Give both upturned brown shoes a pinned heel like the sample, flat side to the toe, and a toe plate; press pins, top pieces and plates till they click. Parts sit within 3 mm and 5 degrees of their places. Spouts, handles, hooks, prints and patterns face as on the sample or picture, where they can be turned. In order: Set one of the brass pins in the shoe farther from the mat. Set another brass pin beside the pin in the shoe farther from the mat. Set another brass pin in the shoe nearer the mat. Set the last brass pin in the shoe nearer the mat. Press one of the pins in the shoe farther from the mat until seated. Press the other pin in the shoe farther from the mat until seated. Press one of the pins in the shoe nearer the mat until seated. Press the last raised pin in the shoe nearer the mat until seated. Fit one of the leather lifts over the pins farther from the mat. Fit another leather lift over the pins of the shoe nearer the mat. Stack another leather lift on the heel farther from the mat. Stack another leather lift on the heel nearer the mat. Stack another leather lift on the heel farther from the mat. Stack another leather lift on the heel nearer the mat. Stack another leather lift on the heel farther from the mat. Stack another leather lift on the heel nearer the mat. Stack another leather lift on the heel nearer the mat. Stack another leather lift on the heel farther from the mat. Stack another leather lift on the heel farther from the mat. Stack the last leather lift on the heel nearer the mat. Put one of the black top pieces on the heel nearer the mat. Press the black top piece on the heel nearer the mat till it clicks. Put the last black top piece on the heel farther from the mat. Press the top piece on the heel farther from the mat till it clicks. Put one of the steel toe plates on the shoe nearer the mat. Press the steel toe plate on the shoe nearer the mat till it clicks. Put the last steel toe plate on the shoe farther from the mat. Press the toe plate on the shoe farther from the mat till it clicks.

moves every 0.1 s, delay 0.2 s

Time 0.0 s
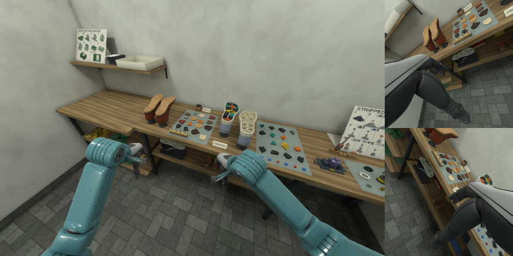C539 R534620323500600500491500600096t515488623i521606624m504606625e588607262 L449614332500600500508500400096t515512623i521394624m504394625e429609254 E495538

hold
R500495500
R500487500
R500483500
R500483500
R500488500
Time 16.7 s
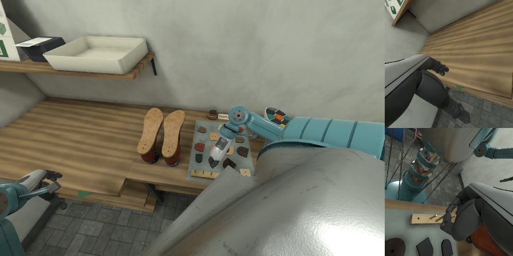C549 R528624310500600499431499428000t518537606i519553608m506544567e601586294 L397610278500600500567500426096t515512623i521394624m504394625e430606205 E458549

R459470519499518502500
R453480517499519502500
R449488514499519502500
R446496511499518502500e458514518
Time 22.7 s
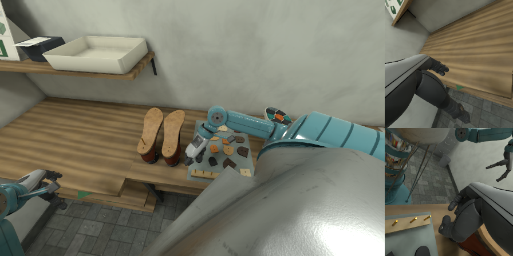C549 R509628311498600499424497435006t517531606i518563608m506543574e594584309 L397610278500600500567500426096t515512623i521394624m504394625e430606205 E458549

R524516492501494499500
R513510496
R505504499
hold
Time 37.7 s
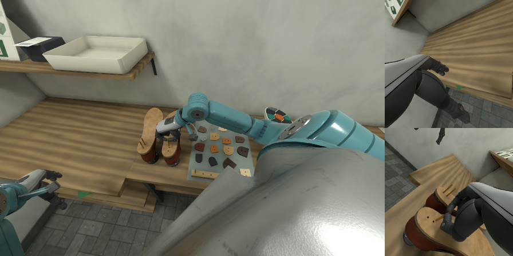C549 R478611327491600501401491513000t518537606i519553607m507544566e573590318 L397610278500600500567500426096t515512623i521394624m504394625e430606205 E458549

R499505500
R500505500
R501505500
R500504500
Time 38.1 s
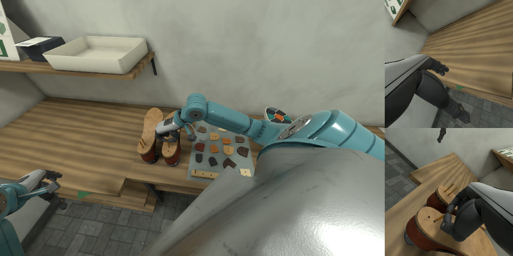C549 R477613327493600501401493513000t518537606i519553607m507544566e572590318 L397610278500600500567500426096t515512623i521394624m504394625e430606205 E458549

R500504500
R500504500
hold
hold
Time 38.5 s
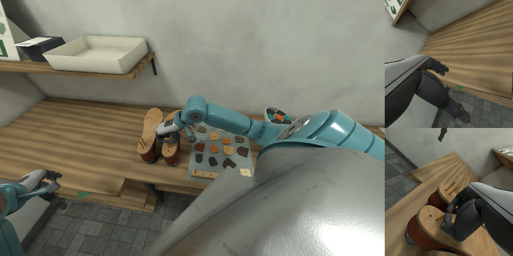C549 R477614327493600501401493513000t518537606i519553607m507544566e573591318 L397610278500600500567500426096t515512623i521394624m504394625e430606205 E458549

R500500500
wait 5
Rt500501500i500499500
Rt500501500i500499500
Rt500499500i500501500
Rt500498500i500502500
Rt500497501i500503500
Rt500496502i499503500
Rt500495501i499507500m500500503
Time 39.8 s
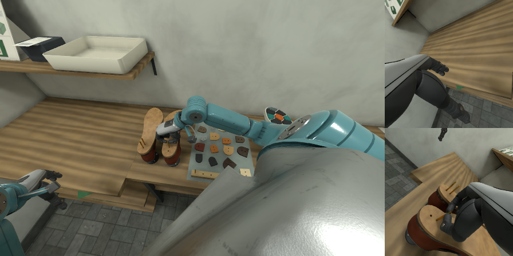C549 R477615327493600500401493513000t517535606i519555607m507544566e573591318 L397610278500600500567500426096t515512623i521394624m504394625e430606205 E458549

Rt500498500m500500505
Rm500500505
Rm499500505
R500498500
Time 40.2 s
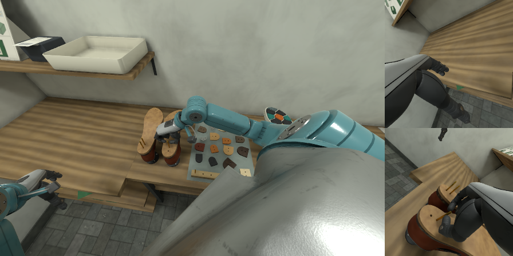C549 R477615327493600501401493513006t517531607i518561607m507544570e573591318 L397610278500600500567500426096t515512623i521394624m504394625e430606205 E458549

R500495500
R501490497m500500501
R501482492
R504484483500496499500
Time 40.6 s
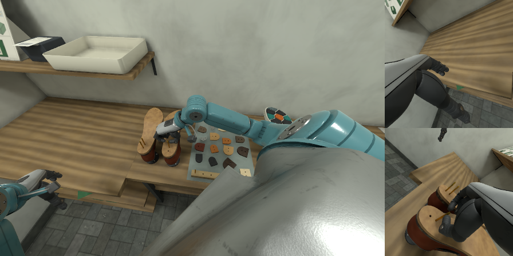C549 R477613326493600501401493513006t517532606i518562608m506544573e573591318 L397610278500600500567500426096t515512623i521394624m504394625e430606205 E458549

R509496472500490498500
R519512470500483498500
R531528475500476498500
R539537482500473498500
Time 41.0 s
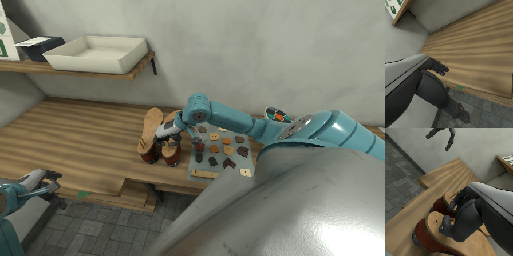C549 R482611316495600500400495499006t517532606i518562608m506544574e576588319 L397610278500600500567500426096t515512623i521394624m504394625e430606205 E458549

R540541488500473497500
R537539491500475497500
R532535493501478498500
R525529495501484499500
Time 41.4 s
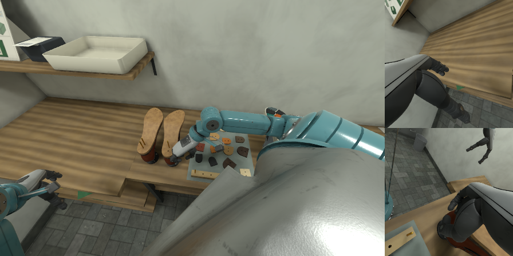C549 R497625310498600499406498465006t517532606i518562608m506544574e589581317 L397610278500600500567500426096t515512623i521394624m504394625e430606205 E458549

R517522497500491499500e507499494
R510514499
R504506500500499500500
hold
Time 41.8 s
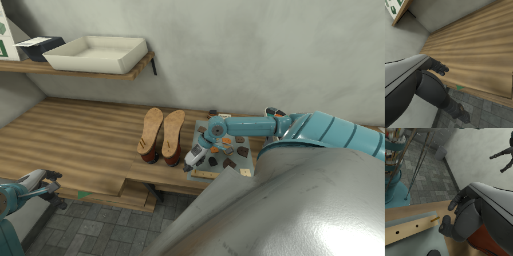C549 R506637308500600500415500447006t517532606i518562608m506544574e595576315 L397610278500600500567500426096t515512623i521394624m504394625e430606205 E458549

R500500500
hold
R500503500
R499507500
R499510500
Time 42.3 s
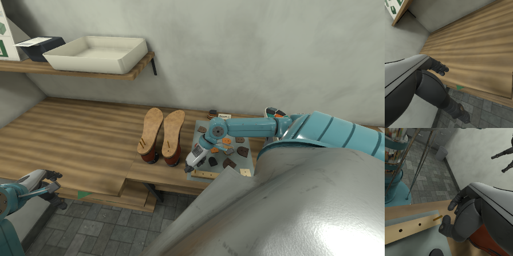C549 R507638308500600500416500446006t517532606i518562608m506544574e595576315 L397610278500600500567500426096t515512623i521394624m504394625e430606205 E458549

R500512499
R500512499
R500511500
R500508500
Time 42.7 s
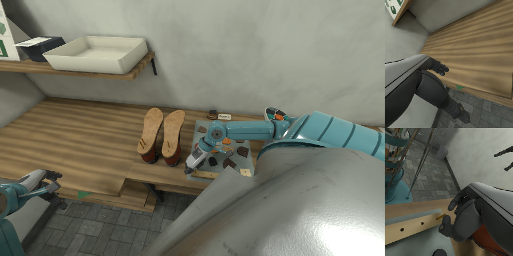C549 R507642308500600500416500446006t517532606i518562608m506544574e594579313 L397610278500600500567500426096t515512623i521394624m504394625e430606205 E458549

R500506500
hold
R500501500
hold
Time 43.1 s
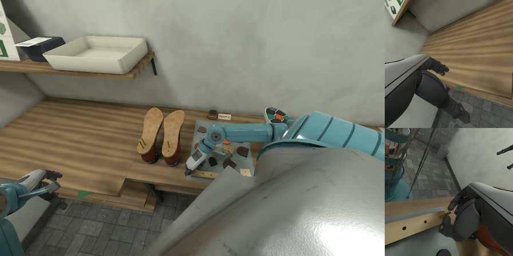C549 R507646308500600500416500446006t517532606i518562608m506544574e594580312 L397610278500600500567500426096t515512623i521394624m504394625e430606205 E458549

hold
R500500501501500499500t500505500i500495500
hold
R500500500500500500500i500495500
Ri500495500
R500500500i500495500
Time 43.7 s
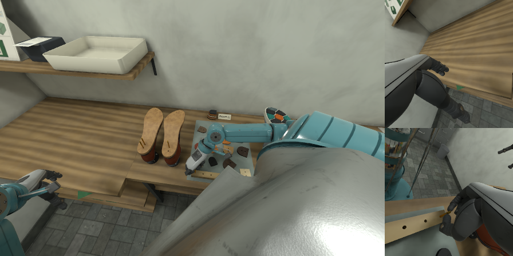C549 R507646308501600501416501447000t517536606i518558608m506543574e594581312 L397610278500600500567500426096t515512623i521394624m504394625e430606205 E458549

Rt500501500i500495500
R500498500t500498500i500499500
R500497500t501500498i501498498m500500499
R500494500t501501498m500500497
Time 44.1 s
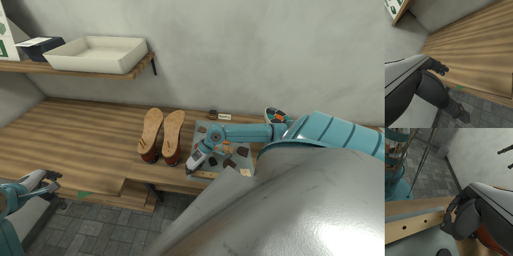C549 R507646308500600500415500447000t517537607i519554608m506543574e594581312 L397610278500600500567500426096t515512623i521394624m504394625e430606205 E458549

R500491500t501504498i501497498
R500488500m500500497
R499484500t500503500i500498500m500500497
R495479502500501500500m500500497
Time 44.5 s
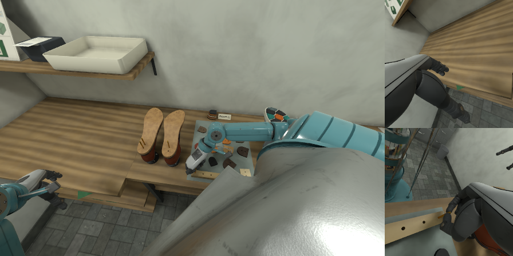C549 R507643308500600500416500447000t518536605i520553607m506544571e594579313 L397610278500600500567500426096t515512623i521394624m504394625e430606205 E458549

R490475505500504500500m500500497
R484473508499510501500i500497498
R480472510499516502500
R475468511499521503500
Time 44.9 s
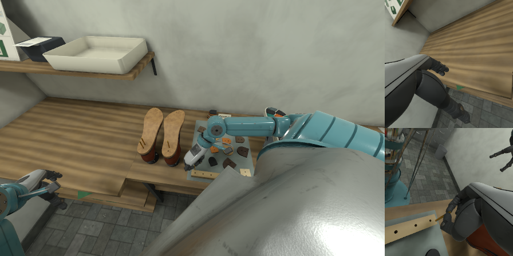C549 R505635309500600501414500449000t518537606i519554608m506544568e594577316 L397610278500600500567500426096t515512623i521394624m504394625e430606205 E458549

R472465513499524503500
R470465514499525503500
R469467514500524503500
R470474514500522503500
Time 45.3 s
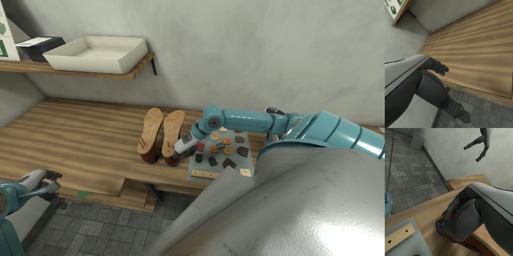C549 R494621314497600499403497476000t518537606i519553608m506544567e590579317 L397610278500600500567500426096t515512623i521394624m504394625e430606205 E458549

R472483513500519502500
R478496510500512501500
R484504506500505501500
R492505503
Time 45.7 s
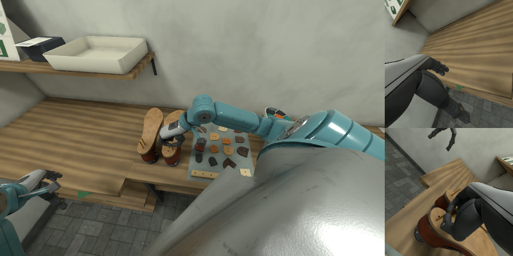C549 R481610320493600501401493508000t518537606i519553608m506544567e576587319 L397610278500600500567500426096t515512623i521394624m504394625e430606205 E458549

hold
hold
hold
R500502500500500499500
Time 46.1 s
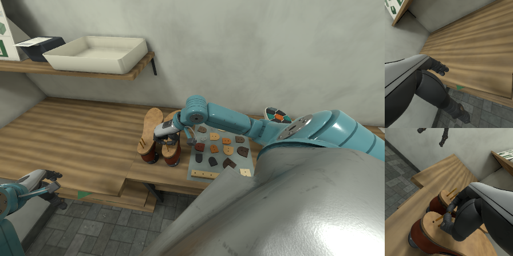C549 R477611322492600501401492513000t518537606i519553608m506544567e572590319 L397610278500600500567500426096t515512623i521394624m504394625e430606205 E458549

R499504501498500498500
R499505501
R500505500499500499500
R500505500
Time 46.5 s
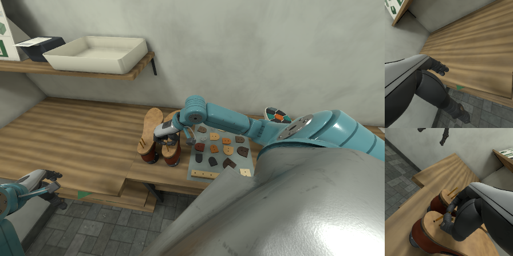C549 R477612322494600499401494513000t518537606i519553608m506544567e571590319 L397610278500600500567500426096t515512623i521394624m504394625e430606205 E458549

R500504500
R500504500
R500504500
R500504500
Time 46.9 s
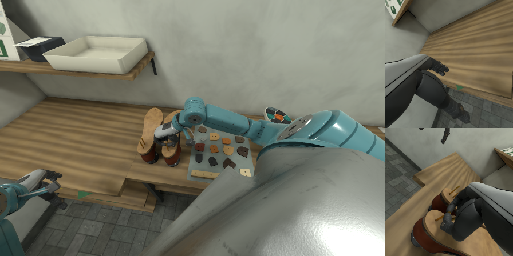C549 R477614322495600499401495513000t518537606i519553608m506544567e571590319 L397610278500600500567500426096t515512623i521394624m504394625e430606205 E458549

hold
hold
R500500500
hold
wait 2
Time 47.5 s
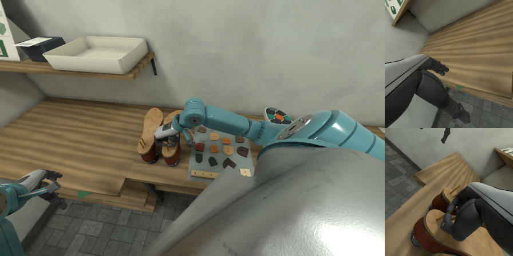C549 R477615322495600499401495513000t518537606i519553607m506544567e572591318 L397610278500600500567500426096t515512623i521394624m504394625e430606205 E458549

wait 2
Ri500498500
Rt500501500i500499500
Rt500499500i500500499
Ri500501499
Rt500498500i500502500
Rt500497500i500503500
Rt500495501i499505500
Rt500495500i499507500m500500502
Rt500498500m500501504
hold
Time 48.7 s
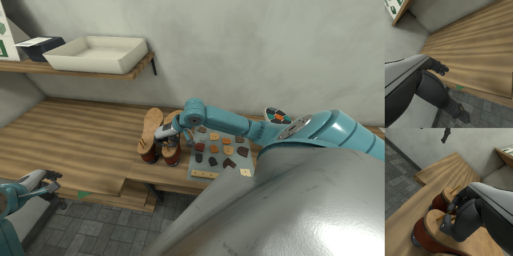C549 R477615322495600499401495513001t517534606i519557607m506544567e572591318 L397610278500600500567500426096t515512623i521394624m504394625e430606205 E458549

Rm500501503
R500498500m500500502
R500494500m500500502
R500487500m500500502
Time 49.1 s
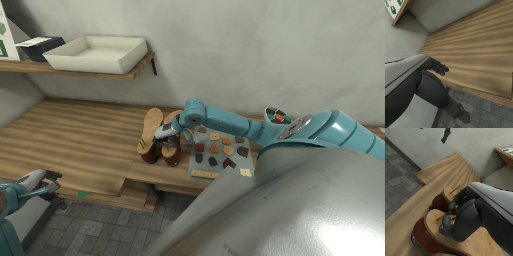C549 R477615322495600499401495513007t517532606i518562608m506544571e572591318 L397610278500600500567500426096t515512623i521394624m504394625e430606205 E458549

R500480500
R500484500
R500493500m500499501
hold
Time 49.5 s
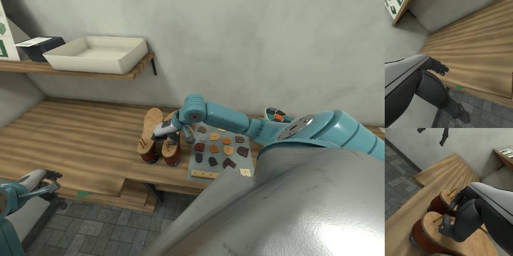C549 R477609322495600499401495513007t517532606i518563608m506544573e570589320 L397610278500600500567500426096t515512623i521394624m504394625e430606205 E458549

hold
R490499503t500501500i500499500
R479498506500500499500t500505500i500495500
R468497510500500498500
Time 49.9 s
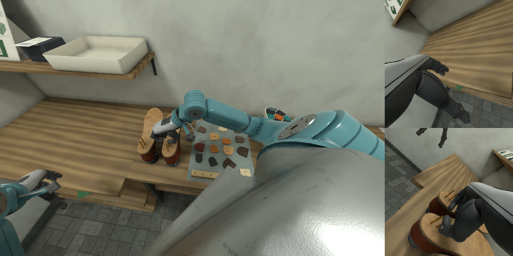C549 R477608322495600499401495513006t517532606i518562608m506543574e570589321 L397610278500600500567500426096t515512623i521394624m504394625e430606205 E458549

R460498512500500498500i500495500
R459499512501500497500i500495500
R462501511i500495500
R469502509501500499500t500501500i500495500
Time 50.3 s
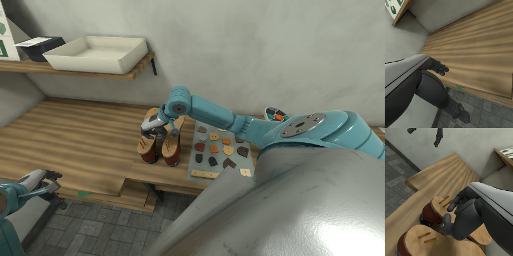C549 R464607326497600499401497513000t517536606i518558608m506543574e555590324 L397610278500600500567500426096t515512623i521394624m504394625e430606205 E458549

R477503507t500502501i500496500
R488501504t500503500
R496500501t500504500
R500500500500500500500t500505500
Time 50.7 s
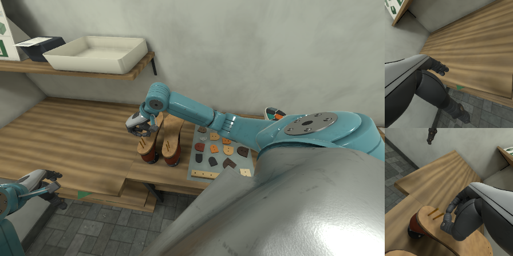C549 R451608330500600500401500513000t517537606i519553608m506543574e540589325 L397610278500600500567500426096t515512623i521394624m504394625e430606205 E458549

Rt501502499i501497498
R500501499t501502498i501496498m500500497
R501504499
R502508499m500500497
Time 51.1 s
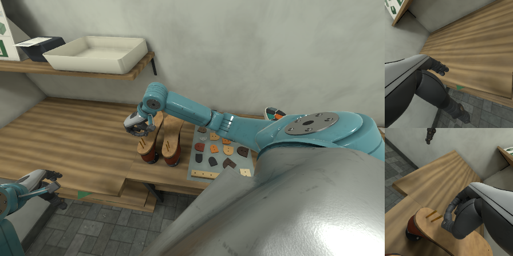C549 R449608331500600500401500513000t518540607i519552608m506543573e539588325 L397610278500600500567500426096t515512623i521394624m504394625e430606205 E458549

R501509499t500502499m500500497
R500509500500501500500
R500508500
R500508500t500502499i500499499
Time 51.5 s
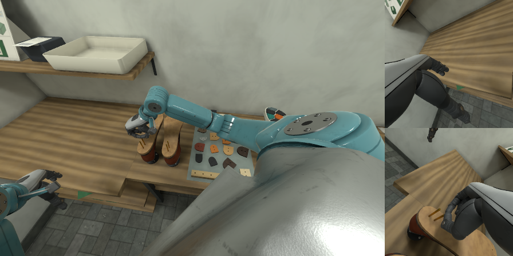C549 R450611330500600500401500513000t518540606i520551608m506543570e540590324 L397610278500600500567500426096t515512623i521394624m504394625e430606205 E458549

R500511500t501509495i501492495
R500514500t502516490i503485490m500501499
R501516500t503520487i503482487m500500497
R502515500
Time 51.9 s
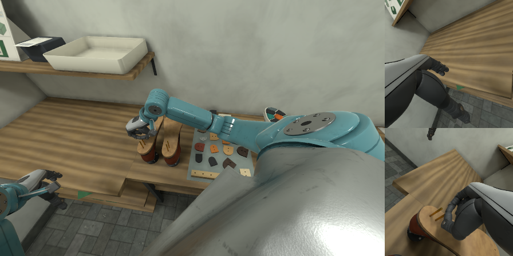C549 R449613330499600500401499514000t518540605i520550606m506543569e541590324 L397610278500600500567500426096t515512623i521394624m504394625e430606205 E458549

R502517501m500500497
R502519501t504519488m500501497
R503519500
Rm500501498
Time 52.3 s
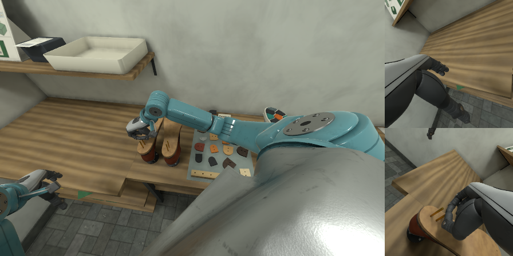C549 R448614331498600500401498514000t517540604i520550606m506544565e541591323 L397610278500600500567500426096t515512623i521394624m504394625e430606206 E458549

R504515500
R504511500
R503505501
R502498500
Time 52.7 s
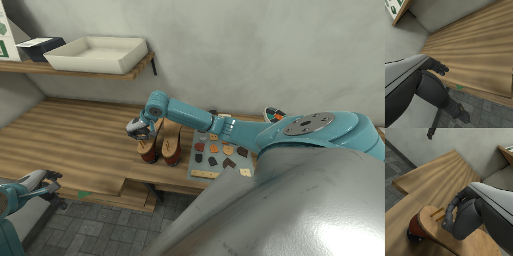C549 R449614331498600500401498514000t517541604i520550606m507545563e541591323 L397610278500600500567500426096t515512623i521394624m504394625e430606206 E458549

R501492498
R499486495i504483487
R498486491t504520487
R498490488
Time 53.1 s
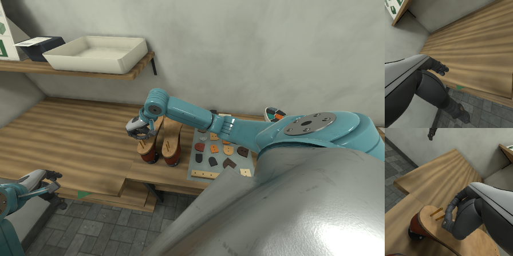C549 R450611330500600500401500514000t517541606i520550607m507545563e540590323 L397610278500600500567500426096t515512623i521394624m504394625e430606205 E458549

R499494492
hold
R500500500t504519487i504483487
Rt504517488i504485488m500501499
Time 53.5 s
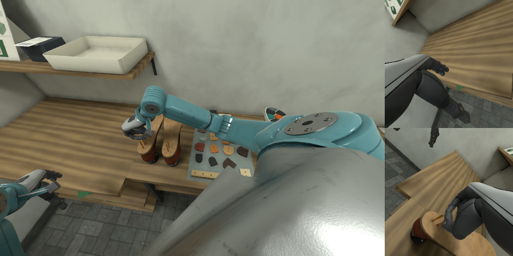C549 R449608326500600500401500514000t517541606i519550607m507545563e538590324 L397610278500600500567500426096t515512623i521394624m504394625e430606205 E458549

Rt503513491i503489491m500501497
Rt502509494i502493494
Rt502504496i502496497m500501498
R500501500t501499499i501501500m500501498
R500504500m500499502
R500508500t500499499m500498505
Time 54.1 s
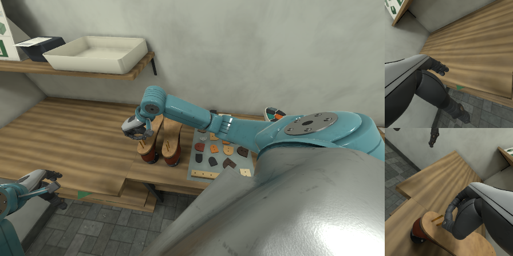C549 R449608326500600500401500514000t517541606i520550607m507546560e538590324 L397610278500600500567500426096t515512623i521394624m504394625e430606205 E458549

R500509500m500498506
R500509500t501504498i500497498m500499506
R500509500t502512493i502490492
R500508500t503518488i503484487m500500501
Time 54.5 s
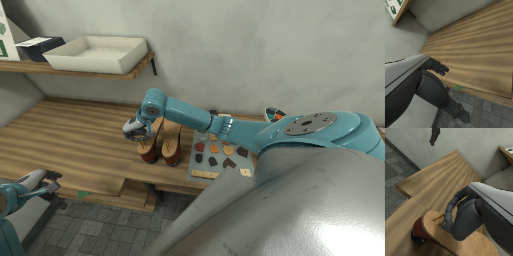C549 R449610326500600500401500514000t517539605i520552607m507544564e539591323 L397610278500600500567500426096t515512623i521394624m504394625e430606205 E458549

R500510500t502515491i503488492m500500497
R500513500t503518488i504485489
R501515500i504484489m500500497
R501514500t504519488m500501498
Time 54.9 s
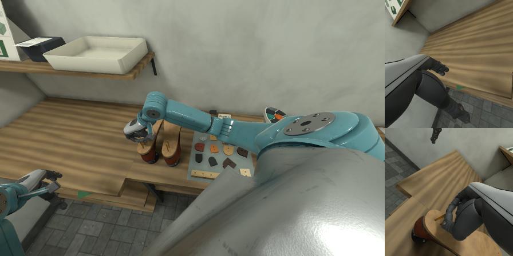C549 R449613326499600500401499514000t517540604i520551605m507544566e540591322 L397610278500600500567500426096t515512623i521394624m504394625e430606205 E458549

R502516500
R502518500i504483489
R503519500t504519489
R503518500
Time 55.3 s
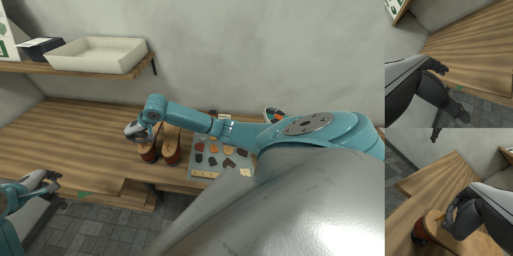C549 R448614327498600500401498514000t517540604i520551605m507545563e540592322 L397610278500600500567500426096t515512623i521394624m504394625e430606206 E458549

R503514500t504520490i504482490
R503510500t500498503i499501503m500498512
R503504500t501501503i500500503
R504498500
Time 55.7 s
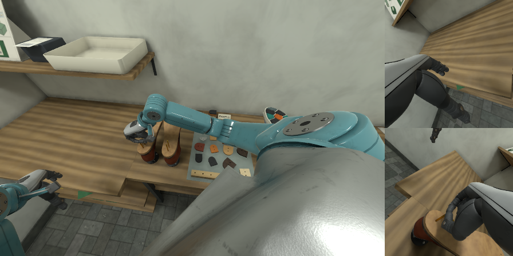C549 R448614326498600500401498514000t517540604i520551605m507545563e540592322 L397610278500600500567500426096t515512623i521394624m504394625e430606206 E458549

R507489500t501502502
R514482500t501501499i500498499
R529484501t502510493i502489493m500500498
R544492502t503517488i504483487m500500497
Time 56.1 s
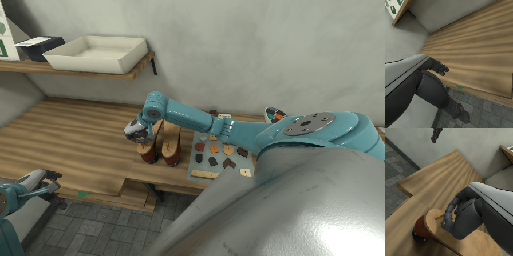C549 R450612326500600500401500514000t517540607i519552608m507543574e540591323 L397610278500600500567500426096t515512623i521394624m504394625e430606205 E458549

R548498501t503520486i504482486m500500497
R544500500m500500497
R535501500m500500497
R526501500500499499500m500500497
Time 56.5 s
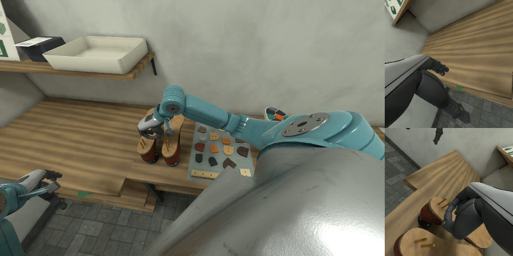C549 R466607326500600500401500514000t518541606i519550607m507543572e555589324 L397610278500600500567500426096t515512623i521394624m504394625e430606205 E458549

R514501501t503516489i504486489m500500497
Rt502512492i503489492m500500497
Rt501507495i501494496m500500497
R500500500t501502497i501498498m500500497
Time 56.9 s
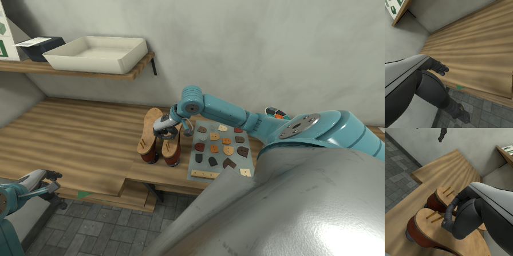C549 R478607326500600500401500513000t517541606i519550607m507543568e568587324 L397610278500600500567500426096t515512623i521394624m504394625e430606205 E458549

R500501500t500499499i500501500m500500497
R500504500m500501498
R500508500i500501500m500501501
R500509501m500501503
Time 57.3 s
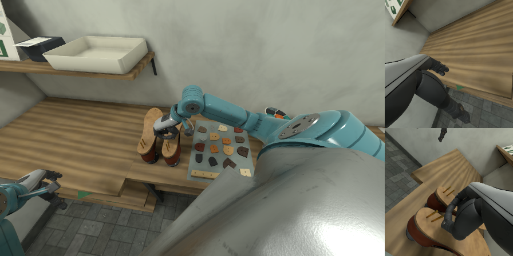C549 R478608327500600500401500513000t517540605i520551607m507543565e568587324 L397610278500600500567500426096t515512623i521394624m504394625e430606205 E458549

R500509501t501504498i501496498
R500508500t502512493i503489493
R500508499t503518487i504484487m499500500
R500510499t503519487i504484488m500500497
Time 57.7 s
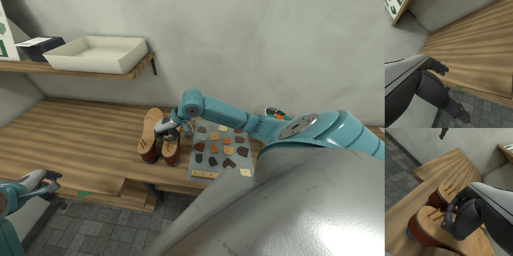C549 R478611327500600500401500513000t517540605i520552607m507544566e569588323 L397610278500600500567500426096t515512623i521394624m504394625e430606205 E458549

R500513500
R501515500
R501514500m500500498
R502516500t504519488i504483489
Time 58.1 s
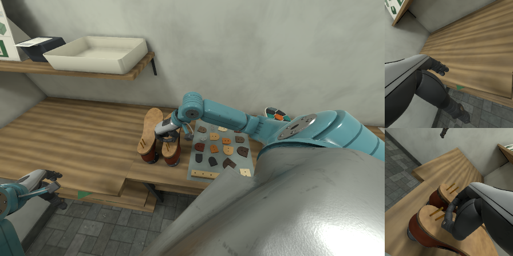C549 R477614327499600500401499513000t517541604i520551606m507545564e570588322 L397610278500600500567500426096t515512623i521394624m504394625e430606205 E458549

R502518500
Rt504520489i504482489
hold
R503514499
